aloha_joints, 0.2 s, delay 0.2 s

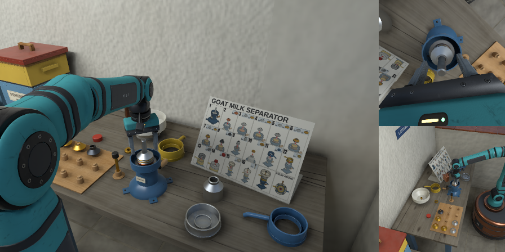R joints -16 -6 114 0 72 -29, 561 142 172, 0 0 -100, -71 71 0, 70. Camera -103 -331 724, 79 35 -50, 41 -91 0
[-0.277, -0.105, 1.997, -0.004, 1.248, -0.507, 0.64]

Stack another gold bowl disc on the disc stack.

[-0.330, -0.096, 1.881, -0.003, 1.358, -0.454, 0.64]
